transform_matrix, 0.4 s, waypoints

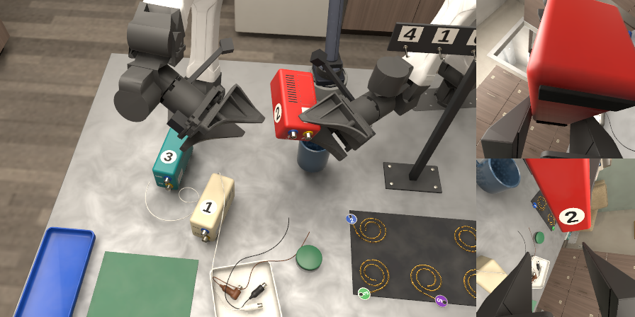R 287 -223 230, 45 73 -52, 31 41 86, 75. L 291 -134 229, 57 -81 12, -19 -28 -94, 50. Camera 785 -270 850, -57 3 -82, 7 100 -1
right matrix: -0.837 0.313 0.448 0.287 0.545 0.413 0.730 -0.223 0.043 0.855 -0.516 0.230; gripper: 0.075
left matrix: -0.799 -0.192 0.570 0.291 -0.513 -0.278 -0.812 -0.134 0.314 -0.941 0.124 0.229; gripper: 0.050

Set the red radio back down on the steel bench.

right matrix: -0.813 0.131 0.567 0.189 0.580 0.274 0.767 -0.188 -0.055 0.953 -0.299 0.278
left matrix: -0.799 -0.192 0.570 0.291 -0.513 -0.278 -0.812 -0.133 0.314 -0.941 0.124 0.229; gripper: 0.040
